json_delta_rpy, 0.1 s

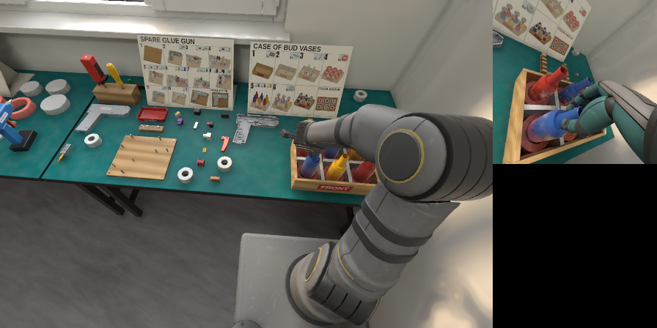R 454 -31 171, 1 -4 -100, 73 -68 4, 15, tips 13 24 104, 18 49 105, 3 54 106. Base. Head 4 57. Camera 9 164 770, 54 4 -84, 7 -100 0

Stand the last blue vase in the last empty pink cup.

{"arm": {"position": {"x": -0.2, "y": 0.0, "z": -6.0}, "grip": 0.00}}
